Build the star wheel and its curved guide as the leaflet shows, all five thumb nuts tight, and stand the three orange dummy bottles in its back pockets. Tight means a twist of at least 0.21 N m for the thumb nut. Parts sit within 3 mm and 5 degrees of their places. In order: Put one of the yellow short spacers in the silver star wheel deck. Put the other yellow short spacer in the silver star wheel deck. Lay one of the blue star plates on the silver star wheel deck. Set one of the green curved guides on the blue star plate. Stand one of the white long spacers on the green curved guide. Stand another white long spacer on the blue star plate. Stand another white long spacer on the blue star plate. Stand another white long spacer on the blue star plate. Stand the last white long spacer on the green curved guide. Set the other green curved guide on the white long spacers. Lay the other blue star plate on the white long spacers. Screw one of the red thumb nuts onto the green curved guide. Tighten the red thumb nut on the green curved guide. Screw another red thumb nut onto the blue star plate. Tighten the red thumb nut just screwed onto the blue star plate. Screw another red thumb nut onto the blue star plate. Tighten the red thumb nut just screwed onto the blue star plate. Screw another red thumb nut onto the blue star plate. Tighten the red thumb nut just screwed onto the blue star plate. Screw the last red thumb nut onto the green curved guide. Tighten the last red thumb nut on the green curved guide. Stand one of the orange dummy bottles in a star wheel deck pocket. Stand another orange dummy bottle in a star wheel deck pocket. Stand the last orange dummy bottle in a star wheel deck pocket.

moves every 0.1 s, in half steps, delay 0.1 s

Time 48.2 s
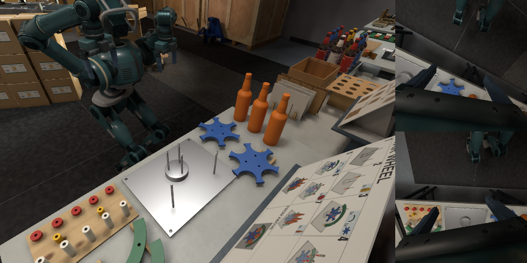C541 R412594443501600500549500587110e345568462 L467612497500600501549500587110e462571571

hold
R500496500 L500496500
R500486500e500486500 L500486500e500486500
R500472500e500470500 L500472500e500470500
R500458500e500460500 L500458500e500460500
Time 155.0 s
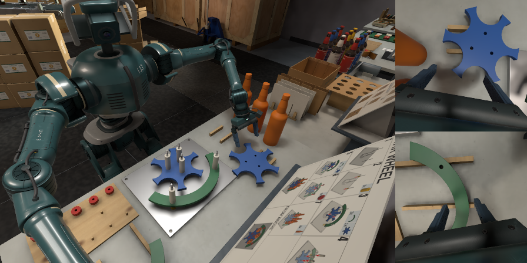C541 R469667274509599511581499441060e411603320 L565669429528591470417507444110e533593514

R503546504
R503536504
R503524504
R502512502
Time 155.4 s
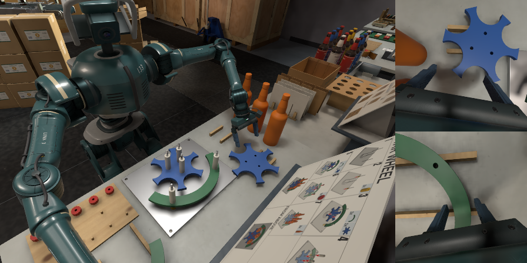C541 R470676275509599512580500440060e413607321 L565669429528591470417507444110e533593514

hold
hold
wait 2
R500500500500500500460
R500500500500500500460
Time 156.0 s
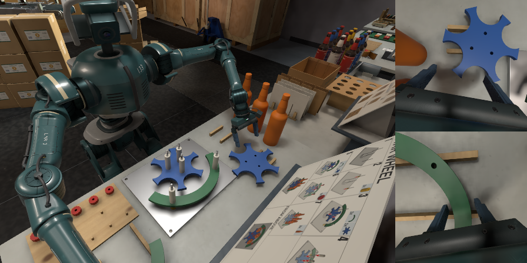C541 R470679275509599511580500440060e413608321 L565669429528591470417507444110e533593514

R500500500500500500460
R500500500500500500460
R500500500500500500460
hold
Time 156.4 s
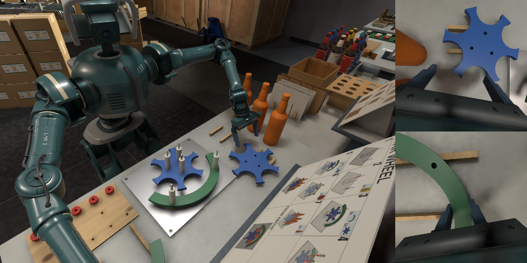C541 R470679275509599511580500440038e413608321 L565669429528591470417507444110e533593514

R500498500
R500486500
R500470500
R500454500
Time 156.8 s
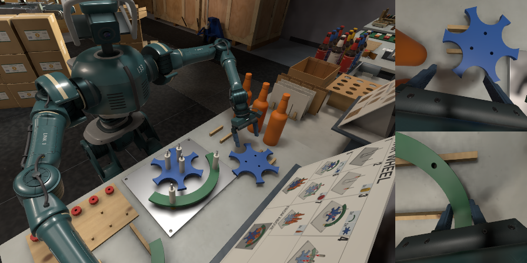C541 R470678275509599511580499440037e413608321 L565669429528591470417507444110e533593514

R500442500
R501428504
R506418513
R516414530
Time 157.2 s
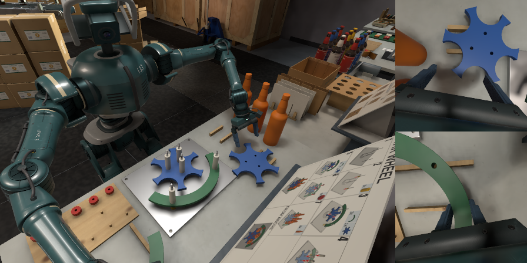C541 R470663276509599511580499440037e410602319 L565669429528591470417507444110e533593514

R528416552
R535426571
R540440582
R545454591e503468504
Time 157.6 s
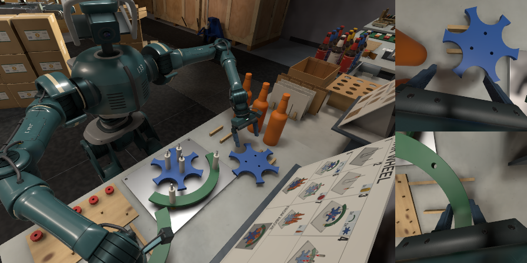C541 R477647288509599511580499440037e406593318 L565669429528591470417507444110e533593514

R548464593
R550470597500498502500
R550476597
R552480600
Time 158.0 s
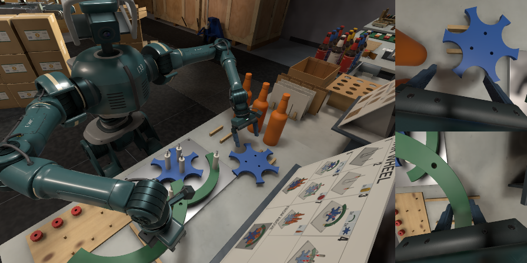C541 R486640306509599511580499440037e408587320 L565669429528591470417507444110e533593514

R550486599
R550490599
R550494599
R552496600e557484530
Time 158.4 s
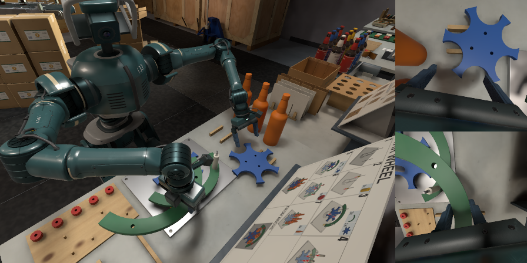C541 R498637330508599511580500441037e417585323 L565669429528591470417507444110e533593514

R552498598
R548502595
R546506593500500500500
R542508582
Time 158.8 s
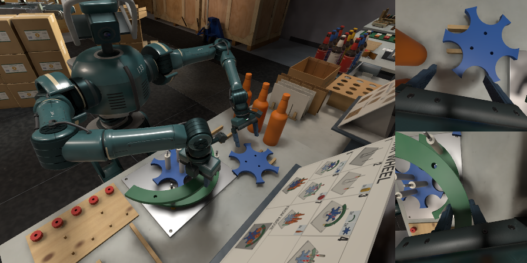C541 R509637351508599511580500441037e429582330 L565669429528591470417507444110e533593514

R535510571
R529512556
R523514543
R511508524
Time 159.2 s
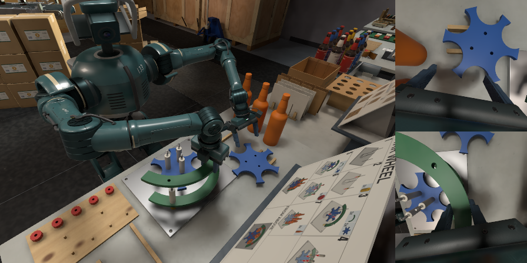C541 R516639364508599510580500441037e439583337 L565669429528591470417507444110e533593514

hold
hold
R500500500
hold
R500510500
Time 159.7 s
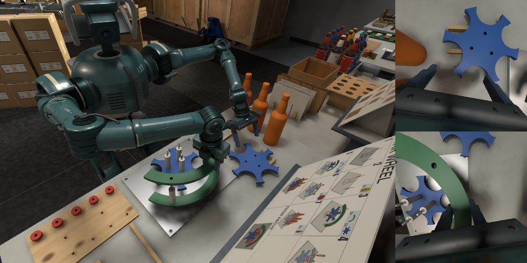C541 R517641367508599510580499441037e441584339 L565669429528591470417507444110e533593514

R498518500
R498518500
R500514500
R500516500
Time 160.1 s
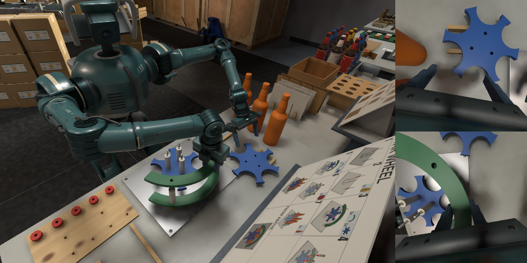C541 R517643367508599510580499441037e441585338 L565669429528591470417507444110e533593514

R500518500
hold
R500502500
hold
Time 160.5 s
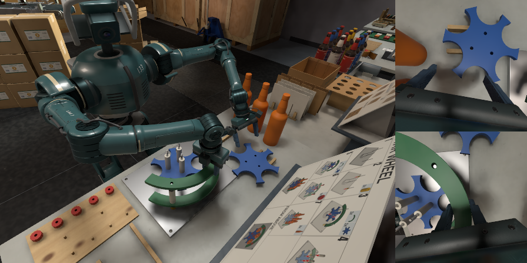C541 R517647367508599510580500441037e441587338 L565669429528591470417507444110e533593514

hold
R498510500502500502500
R498520500
R500524500502500500500
R500520500
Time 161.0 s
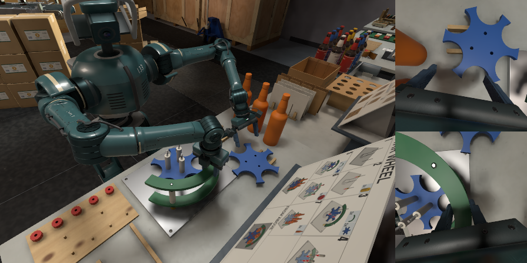C541 R517649367508599511580501441037e442588338 L565669429528591470417507444110e533593514

R498512500
hold
R500500500
hold
